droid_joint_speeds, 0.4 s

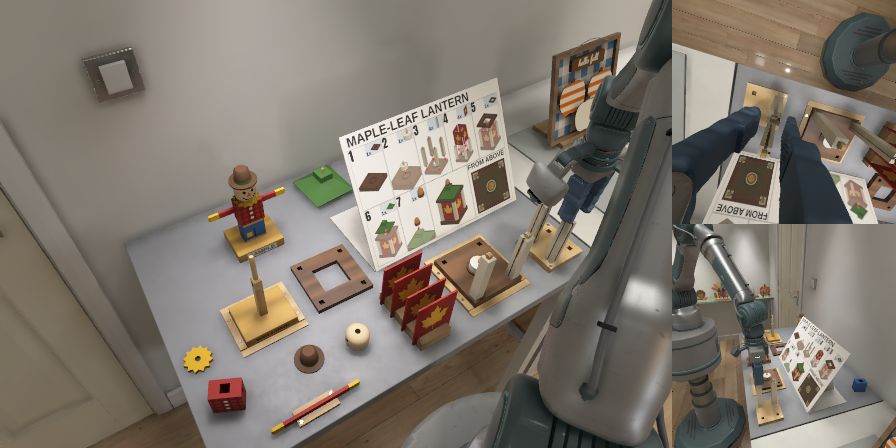R joints 63 42 96 0 42 -56, 296 -521 166, 0 0 -100, 12 99 0, 30. Torso joints 262. Base. Camera 39 240 852, 54 -41 -73, -61 -79 -1

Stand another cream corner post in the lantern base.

[0.00, 0.19, -0.01, 0.00, -0.18, 0.00, 0.66, 0.000, 0.000, 0.000, 0.000]
